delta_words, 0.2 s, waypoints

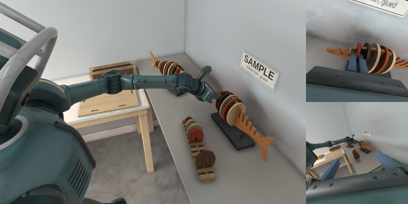R 130 364 17, 15 8 98, 99 2 -15, 110. L 257 543 730, 81 55 21, 26 0 -97, 6. Base. Camera 681, -5 60 80, 100 8 0

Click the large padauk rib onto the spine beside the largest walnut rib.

R right 3 down 1 away 2 tipaway 0 L left 1 down 37 near 1 tipnear 1 tipleft 4 close 6 B500500500
